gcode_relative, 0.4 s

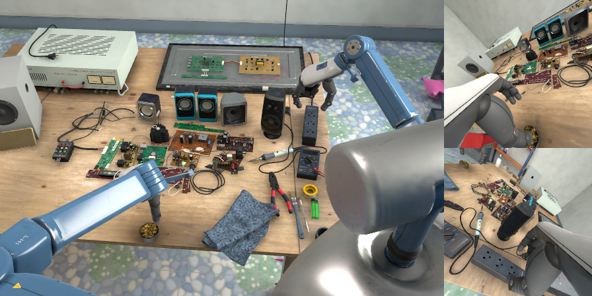R 715 -639 553, 0 0 -100, 79 62 0, 42, tips 20 23 173, 21 111 175, 9 62 106, -14 57 94, -30 55 85. L 730 68 546, 2 -1 -100, -98 18 -3, 85, tips 21 -11 177, 34 -119 178, 9 -117 178, -14 -57 93, -30 -56 84. Camera -48 410 1575, 55 -45 -70, -64 -77 -2

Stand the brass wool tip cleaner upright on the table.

T1 G91 G1 X-0.1 Y-0.1 Z0.0 A0.0 B0.0 C0.0 S42.5
T2 G91 G1 X-22.4 Y13.0 Z-13.3 A-0.1 B-0.3 C0.6 S69.6
T2 M100 (thumb) 1.0 -15.6 0.2
T2 M100 (index) 0.0 8.1 0.0
T2 M100 (middle) 0.0 7.3 -1.0
T2 M100 (ring) 0.3 0.1 -4.2
T2 M100 (little) -0.6 0.0 -4.1
